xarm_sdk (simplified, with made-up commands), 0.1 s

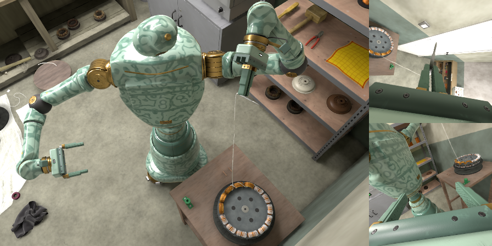R 350 -345 320, -22 96 -18, 97 20 -13, 110. L 362 274 727, 79 -29 -54, 27 -63 73, 7. Base. Camera 809 109 1380, -48 -1 -88, 6 100 -5
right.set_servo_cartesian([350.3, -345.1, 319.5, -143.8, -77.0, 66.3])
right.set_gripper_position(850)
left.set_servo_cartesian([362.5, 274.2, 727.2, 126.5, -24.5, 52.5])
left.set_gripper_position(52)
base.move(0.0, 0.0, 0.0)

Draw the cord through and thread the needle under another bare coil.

right.set_servo_cartesian([350.4, -345.2, 319.5, -143.7, -77.0, 66.2])
left.set_servo_cartesian([362.3, 273.4, 726.9, 126.6, -24.4, 52.5])
left.set_gripper_position(0)
